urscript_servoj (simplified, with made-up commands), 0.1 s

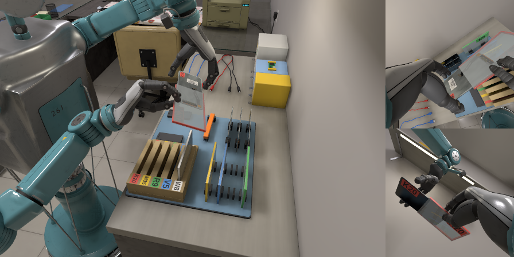R joints 69 42 -68 129 -38 -56 87, 553 -66 237, 92 35 -20, 17 11 98, 1, tips 17 40 123, 23 57 124, 5 56 124. L joints 124 7 -85 58 92 -104 70, 552 46 234, -35 -12 -93, -88 -31 37, 83, tips 12 2 125, 21 -95 125, 4 -96 125. Torso joints 269. Base. Camera 751 -537 586, -24 72 -65, 95 31 0
right: servoj([1.2022, 0.7309, -1.1885, 2.2549, -0.6684, -0.9773, 1.5216])
right: rq_move(251)
right: set_thumb([0.017, 0.040, 0.123])
right: set_index([0.023, 0.057, 0.124])
right: set_middle([0.005, 0.056, 0.124])
left: servoj([2.1564, 0.1222, -1.4860, 1.0132, 1.6025, -1.8219, 1.2182])
left: rq_move(36)
left: set_thumb([0.012, 0.002, 0.125])
left: set_index([0.021, -0.095, 0.125])
left: set_middle([0.004, -0.096, 0.125])
set_torso([0.269])
set_base([0.000, 0.000, 0.0000])

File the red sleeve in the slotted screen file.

right: servoj([1.1999, 0.7307, -1.1885, 2.2547, -0.6717, -0.9778, 1.5234])
right: rq_move(255)
right: set_thumb([0.019, 0.057, 0.116])
right: set_index([0.021, 0.048, 0.121])
right: set_middle([0.005, 0.048, 0.119])
left: servoj([2.1723, 0.2632, -1.5068, 1.1860, 1.6449, -1.8170, 1.2530])
left: rq_move(37)
left: set_thumb([0.011, 0.002, 0.125])
left: set_index([0.021, -0.095, 0.126])
